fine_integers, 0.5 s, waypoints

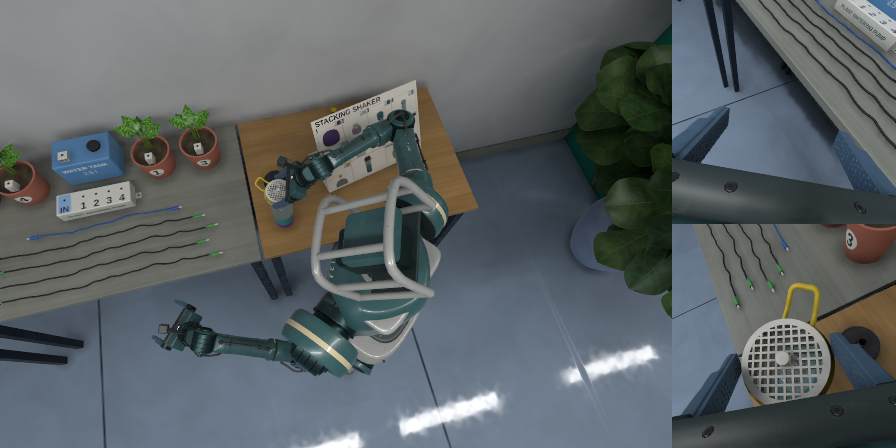R 450 -104 1036, 54 39 -75, 59 -81 1, 93. L 493 408 912, 80 14 -58, 17 -98 1, 110. Base. Camera -12 281 2194, 20 -32 -93, -81 -58 3
45021,-10382,103561,-26155,-8498,-10016,9319,49337,40847,91165,-27178,-2431,-14000,11000,0,0,0

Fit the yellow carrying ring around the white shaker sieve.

45041,-10446,102884,-26153,-8496,-10021,8500,49338,40847,91165,-27178,-2432,-14002,11000,7,13,0
